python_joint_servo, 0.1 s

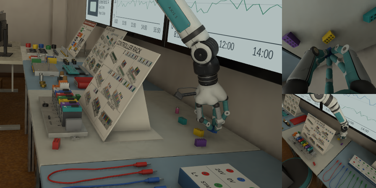R joints 27 102 37 23 29 -58, 704 -275 824, 31 6 -95, 93 19 31, 8, tips 0 -13 145, 21 -5 145, 6 10 145, -6 10 144, -20 -5 145. Torso joints 983. Base. Camera 124 -1185 1160, 32 92 -24, 95 -31 9
arm.servo_j([0.472, 1.772, 0.646, 0.403, 0.503, -1.007])
arm.gripper.move(0.008)
arm.move_thumb(0.000, -0.013, 0.145)
arm.move_index(0.021, -0.005, 0.145)
arm.move_middle(0.006, 0.010, 0.145)
arm.move_ring(-0.006, 0.010, 0.144)
arm.move_little(-0.020, -0.005, 0.145)
torso.move(0.983)
base.move(0.000, 0.000, 0.000)

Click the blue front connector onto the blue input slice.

arm.servo_j([0.475, 1.743, 0.692, 0.419, 0.491, -1.036])
arm.gripper.move(0.000)
arm.move_thumb(0.000, 0.005, 0.134)
arm.move_index(-0.008, -0.002, 0.126)
arm.move_middle(-0.001, -0.010, 0.131)
arm.move_ring(0.002, -0.009, 0.130)
arm.move_little(0.009, -0.001, 0.126)
